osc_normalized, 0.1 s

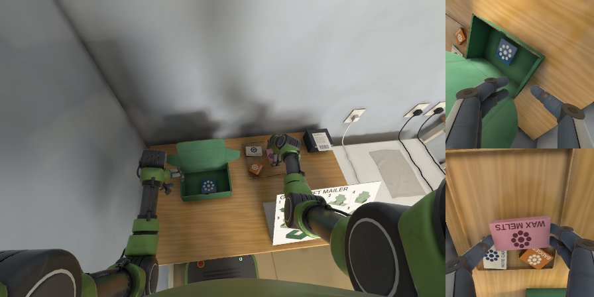R 597 -318 63, 0 2 -100, -100 -10 0, 84, tips 0 -49 145, 12 53 146, -12 53 147. L 460 167 165, 18 -38 -91, -40 82 -42, 35, tips 0 27 146, 12 -26 147, -12 -25 147. Base. Camera 102 -8 1022, 51 -5 -86, -10 -99 0

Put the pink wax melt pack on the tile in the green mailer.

[-0.051, 0.071, 0.075, -0.001, -0.002, 0.106, -0.10, 0.000, 0.000, 0.000, 0.000, 0.000, 0.000, 0.000, 0.000, 0.000, -0.002, 0.000, 0.001, 0.000, 0.000, 0.000, 0.44, 0.000, 0.000, 0.000, 0.000, 0.000, 0.000, 0.000, 0.000, 0.000, 0.000, 0.000, 0.000]
